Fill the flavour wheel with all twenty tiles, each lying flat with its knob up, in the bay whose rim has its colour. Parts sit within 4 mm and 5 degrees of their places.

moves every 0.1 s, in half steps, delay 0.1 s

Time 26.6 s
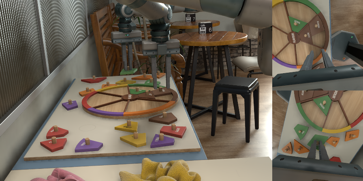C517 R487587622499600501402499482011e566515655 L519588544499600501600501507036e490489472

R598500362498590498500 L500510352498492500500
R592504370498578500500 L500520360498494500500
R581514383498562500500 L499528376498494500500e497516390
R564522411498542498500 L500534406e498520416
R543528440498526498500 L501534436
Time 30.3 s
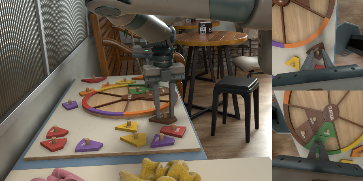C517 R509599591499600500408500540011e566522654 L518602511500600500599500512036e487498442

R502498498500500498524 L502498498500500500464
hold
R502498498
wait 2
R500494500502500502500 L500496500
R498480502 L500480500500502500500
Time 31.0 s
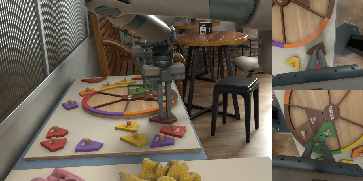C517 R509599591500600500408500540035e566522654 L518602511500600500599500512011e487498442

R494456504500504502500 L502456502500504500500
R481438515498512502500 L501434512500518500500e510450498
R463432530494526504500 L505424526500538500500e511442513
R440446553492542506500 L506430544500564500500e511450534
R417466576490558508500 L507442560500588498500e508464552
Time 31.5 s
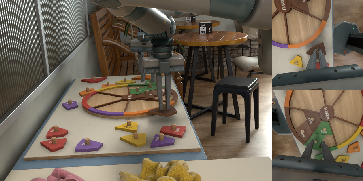C517 R506592593499600499410499544035e566519655 L518594513500600500600500504011e488491442

R400484592488570509500 L507460572500604498500e503482564
R392494597487576511500 L507478578500614500500e499498570
R388498599489578514500 L508490580502618500500e499510574
R385496601491578516500 L508496580502620500500e499516574
R385496601493578518500 L508498580502620500500e501520574
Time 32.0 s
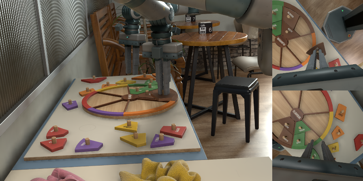C517 R487588610492599493439501579035e568519656 L519586527500600500580499440011e489487454

R385498603495578518500 L509498578502618500500e503524574
R385498603497578520500 L509498578502618500500e505524572
R383498603499580520500 L508498580502618500500e507524574
R385500601501576520500 L508498580502616500500e509526574
R385504601503572518500 L509498578502610500500e511526573
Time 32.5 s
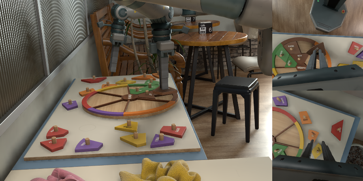C517 R464588631478597496487501599035e563520652 L520586543501600500512500401011e489491469

R394512595505562516500 L509504574502594500500
R406520584505550512500 L507512564502574500500
R427528565506534508500 L506522550500550500500
R450530542504520506500 L505528532500530500500
R473526523504510504500 L503524518502516502500
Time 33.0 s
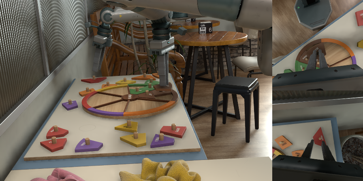C517 R444591649471595508527501596035e550522641 L522588557501600500453500412011e491496482

R488516509 L504516508
L502506502
R500500500 L502500498500500500500
hold
hold
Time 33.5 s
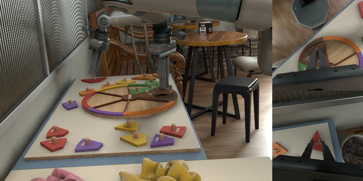C517 R440594652470595510531500595035e546524637 L522591560500600500447500415011e492498484

hold
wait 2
R504496496
hold
hold
R502496496
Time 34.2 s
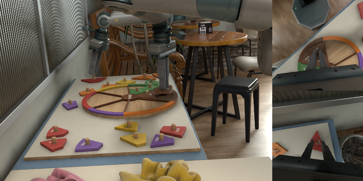C517 R440594652469595511531500595035e546524637 L522591560501600500447500415011e492498485

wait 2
R502506496 L502514498
R502518496498502502500 L502528498500502502500
R502526496 L502536496
R502526496 L500534498
R502522496 L502526498502500500500
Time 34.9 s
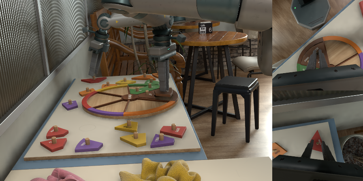C517 R440597652469595510532500595035e546526637 L522595560500600499447500415011e492500485

R502518496 L502520498
R502512496 L502514498
R502508498
L500504498
hold
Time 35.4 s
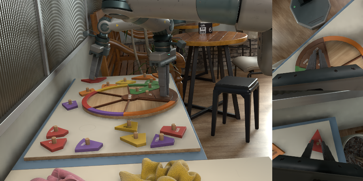C517 R440601652469594510532501595035e546528636 L522599560500600500447500415012e491503485

hold
R502496496
hold
hold
R502496498500500500465 L502502498500500500524
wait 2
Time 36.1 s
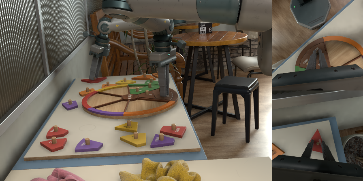C517 R440601652469594510532501595027e546528636 L522599560500600500447500415014e491503486

hold
hold
R504494496 L500494498
R504490496 L500488498
R504466492502496500500 L498466494500496500500
R507442482502492500500 L497444488500490500500
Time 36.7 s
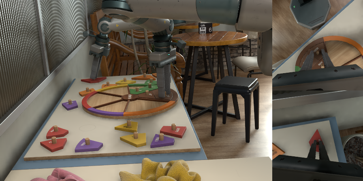C517 R440601652469595510532501595012e546528637 L522599560500600500447500415035e491503486

R516424455500480500500 L485434467502472500500e494452458
R527424423500464500500 L474438445502450500500
R539438386500444500500 L458456418500422500500
R548458356500430498500 L446476398500402500500
R553476336500420498500e525494523 L439490383500388500500
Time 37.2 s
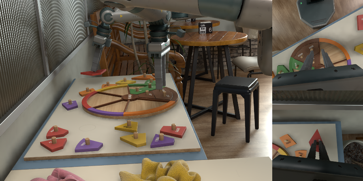C517 R444588639467594504511500599012e551522642 L517588551500600501474501404035e490495477

R558488328498416498500e517498515 L435496379500384500500
R560494324498414498500 L437498375500382498500
R560498324498412498500 L437498375498380498500e500486374
R560498324498412498500 L437498375498380500500
R560498322498414500500 L435500377498382500500
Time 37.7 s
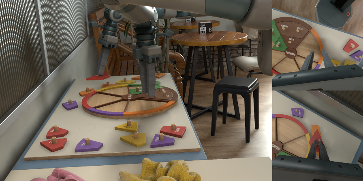C517 R455586607471595486456499590012e555521646 L504588527500600501551500414035e487492451

R560498322498418500500 L437506377500388500500
R558500328498426500500 L437514379500398500500
R553504344498438498500 L445524389500416500500e519516395
R546510370500454498500 L454530408498438500500
R534518407500470500500 L467534434498460500500
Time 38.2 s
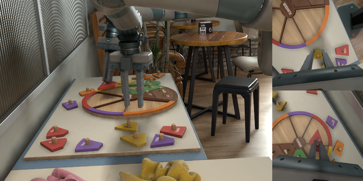C517 R466587574481595474418500557012e550523641 L492590504500600501594500467035e490492426

R523524441 L480532459498478500500
R513520471498492500500 L491524480
L496512492500496502500
hold
hold
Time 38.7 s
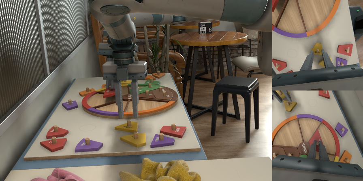C517 R469590564484595472413500549012e546526637 L488595497500600500598500480035e492495419

hold
hold
hold
hold
R502500502
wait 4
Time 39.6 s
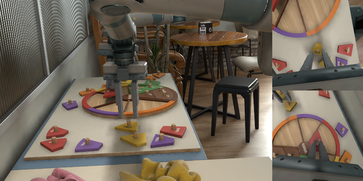C517 R469591564484595471413500549012e546526637 L488596497500600500598500480035e492496419

R500510500 L504506502
R500524502500500502500 L504516502
R500532500 L504524502
R500532500 L502526500
R504524500 L502522500
R508518500 L502518500
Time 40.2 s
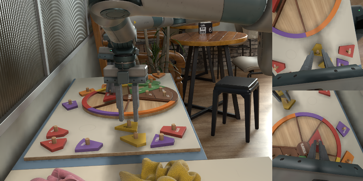C517 R469595564484594471413500549012e547529637 L489599498500600500598500480035e491498419

R510514500 L502514500
R508510500
R506506502 L502504500
hold
hold
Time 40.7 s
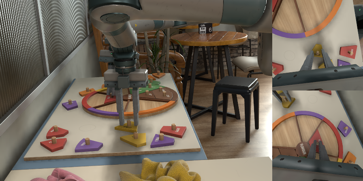C517 R470598564483594471413499548012e547530637 L489602498500600500598500480035e491500420

hold
R504490500
R502474500500500500500
R500462500
R500452500
R500462500
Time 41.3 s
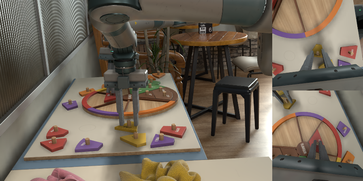C517 R470594564483594471413499549012e547529637 L489602498500600500598500480035e491500420

R500472500
R502484500
R502490500
hold
hold
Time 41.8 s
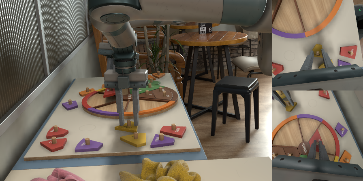C517 R469590564483594471413499549012e547526637 L489602498500600500598500480035e491500420

hold
hold
R500514500494500494500
R498530498490500490500
R498536498489500487500
R498530498
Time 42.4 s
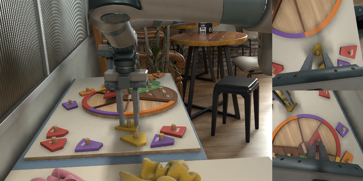C517 R469593564487594468413504548012e547528637 L489602498500600500598500480035e491500420

R500518500
R502508500500500502500
R502504502504500504500
R502506500506500506500
R502508500506500508500e498496500
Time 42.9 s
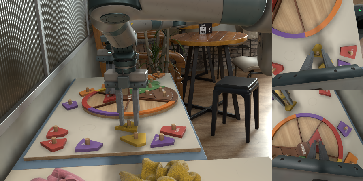C517 R469596564488594467413506548012e546531636 L489602498500600500598500480035e491500420

R504508498508500510500
R508508498
R512508499
hold
hold
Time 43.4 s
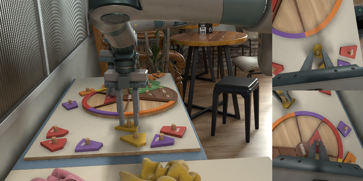C517 R469598564483594470413500548012e547530637 L489602498500600500598500480035e491500420

hold
R504490500500500500500
R502476498
R502462498
R500454498
R502462500
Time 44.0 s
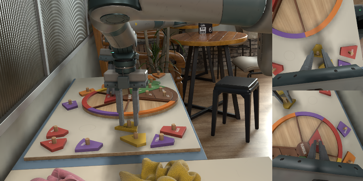C517 R470595564483594470413499548012e547529638 L489602498500600500598500480035e491500420

R502472500
R502484500
hold
hold
hold
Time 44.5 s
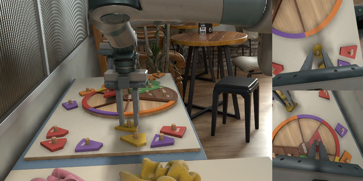C517 R470590564483594470413500549012e547526638 L489602498500600500598500480035e491500420

hold
R498512502504500494500
R496526502509500488500
R496534502509500488500
R498530500
R500518500
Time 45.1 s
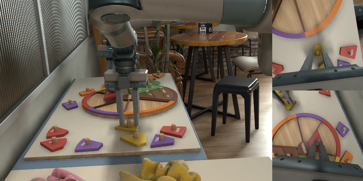C517 R469593564487595473413502548012e545526635 L489602498500600500598500480035e491500420

hold
R502504498498500502500
R502506500496500506500
R502508500494500510500
R504508502493500512500
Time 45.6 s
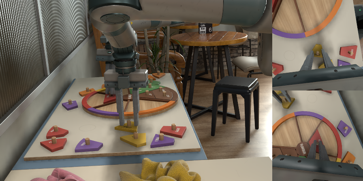C517 R469596564488596473413502548012e544528634 L489602498500600500598500480035e491500420

R508506502
R512506501
hold
hold
hold
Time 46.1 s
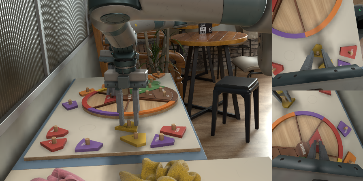C517 R470598564483594471413499548012e548530637 L489602498500600500598500480035e491500420

hold
R502488500
R502474500500500502500
R500460500
R502454500
R502462500
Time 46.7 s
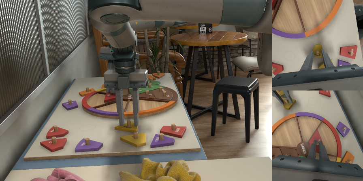C517 R470594564482594471413499548012e548529638 L489602498500600500598500480035e491500420

R502474500
R502484500
hold
hold
hold
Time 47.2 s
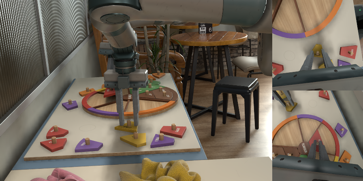C517 R470590564482594471413499548012e548526638 L489602498500600500598500480035e491500420

hold
R502496498
R502490500
R500468504
R499448514500502500500
R494444540500508500500
R489456572500514498500
